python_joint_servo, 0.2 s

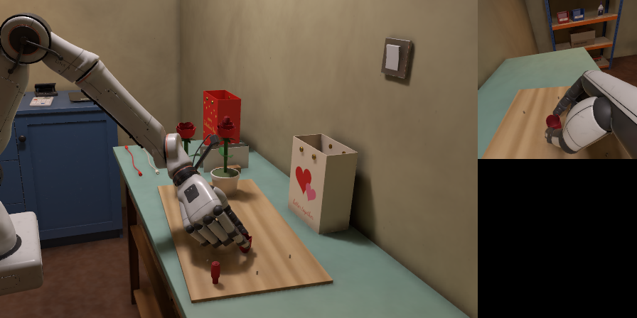R joints 7 19 119 113 -54 17, 639 -251 51, 63 -25 -73, -37 -93 0, 13, tips 21 41 176, 22 90 178, 9 62 104, -14 57 93, -30 56 83. Torso joints 357. Camera 193 -1156 611, 40 85 -33, 91 -42 4
arm.servo_j([0.126, 0.329, 2.083, 1.973, -0.948, 0.299])
arm.gripper.move(0.013)
arm.move_thumb(0.021, 0.041, 0.176)
arm.move_index(0.022, 0.090, 0.178)
arm.move_middle(0.009, 0.062, 0.104)
arm.move_ring(-0.014, 0.057, 0.093)
arm.move_little(-0.030, 0.056, 0.083)
torso.move(0.357)

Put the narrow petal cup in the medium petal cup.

arm.gripper.move(0.000)
arm.move_thumb(0.022, 0.050, 0.174)
arm.move_index(0.023, 0.081, 0.175)
arm.move_middle(0.009, 0.062, 0.099)
arm.move_ring(-0.014, 0.057, 0.089)
arm.move_little(-0.029, 0.057, 0.079)
